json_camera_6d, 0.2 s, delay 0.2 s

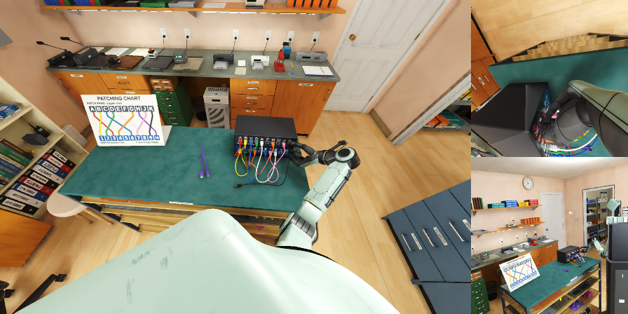R 294 -52 822, -65 -58 50, -4 68 73, 8, tips 20 37 148, 21 76 150, 8 52 87, -13 48 79. Base. Head 59 52. Camera 1606, 0 -62 -79
{"arm": {"position": [0.294, -0.052, 0.822], "rotation": [0.760, -0.455, 0.464, -0.043, 0.678, 0.734], "gripper": 0.008, "thumb": [0.020, 0.037, 0.148], "index": [0.021, 0.076, 0.150], "middle": [0.008, 0.052, 0.087], "ring": [-0.013, 0.048, 0.079]}, "base": [0.000, 0.000, 0.000], "head": [1.030, 0.907]}

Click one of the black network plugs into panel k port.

{"arm": {"position": [0.291, -0.051, 0.820], "rotation": [0.771, -0.424, 0.476, -0.017, 0.732, 0.681], "gripper": 0.008, "thumb": [0.020, 0.037, 0.148], "index": [0.021, 0.076, 0.150], "middle": [0.008, 0.052, 0.089], "ring": [-0.013, 0.048, 0.079]}, "base": [0.000, 0.000, 0.000], "head": [1.029, 0.907]}
